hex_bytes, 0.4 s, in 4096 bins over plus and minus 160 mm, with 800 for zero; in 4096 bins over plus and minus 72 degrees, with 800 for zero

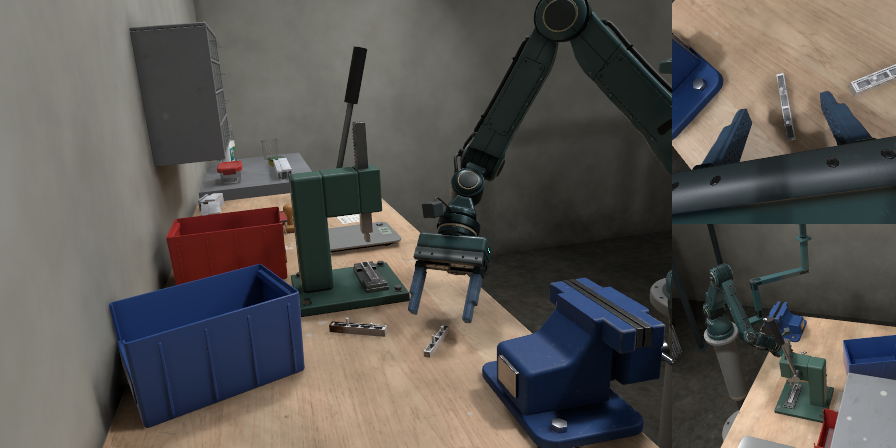R 131 371 753, -34 72 -60, -87 0 49, 76. Camera 418, -2 28 96, 100 9 0

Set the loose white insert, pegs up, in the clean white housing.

79F7FB9078008008004FB
